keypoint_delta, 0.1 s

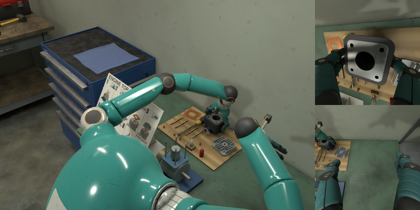R 369 712 729, 49 72 49, 71 0 -70, 126, tips 0 -75 146, 12 74 147, -12 74 147. L 301 947 1134, -9 94 32, 58 31 -75, 92, tips 0 57 146, 12 -52 147, -12 -52 147. Base. Camera 1017, 0 60 80, 100 0 0

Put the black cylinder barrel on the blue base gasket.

R499499498500500501500501501t500500500i500500500m500500500 L495446493493496513510505490t500468498i500524499m500525499 B500500500
